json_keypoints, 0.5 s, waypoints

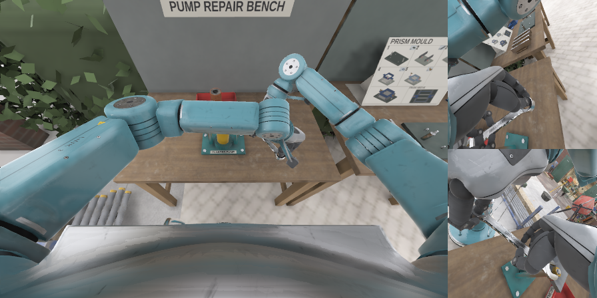R 452 -130 210, -4 -6 -100, -53 85 -3, 6, tips 18 31 106, 19 61 108, 6 44 67. L 361 -198 221, -4 0 -100, -52 85 2, 0, tips 15 -39 124, 20 -52 125, 4 -53 124. Base. Head 0 58. Camera 112 0 648, 53 0 -85, 0 -100 0
{"right": {"points": [457.0, -122.6, 329.9, 458.6, -141.4, 210.7, 444.8, -119.1, 209.9], "thumb": [17.6, 31.2, 106.0], "index": [18.5, 60.9, 107.8], "middle": [6.3, 44.0, 67.1]}, "left": {"points": [365.4, -198.0, 340.9, 355.8, -189.9, 221.1, 366.2, -207.0, 220.8], "thumb": [14.6, -39.5, 124.0], "index": [20.3, -52.4, 124.9], "middle": [4.5, -53.1, 124.4]}, "base": [0.0, 0.0, 0.000], "head": [-0.001, 1.014]}

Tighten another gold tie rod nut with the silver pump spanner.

{"right": {"points": [468.8, -113.2, 327.6, 466.9, -129.6, 208.2, 454.8, -110.3, 207.9], "thumb": [17.3, 33.1, 103.7], "index": [18.7, 57.4, 106.2], "middle": [6.3, 44.0, 67.2]}, "left": {"points": [378.4, -189.3, 339.2, 366.1, -180.4, 219.8, 376.6, -197.4, 219.1], "thumb": [17.7, -63.1, 113.9], "index": [19.6, -35.8, 117.2], "middle": [4.8, -45.3, 120.6]}, "base": [0.0, -0.1, 0.000]}
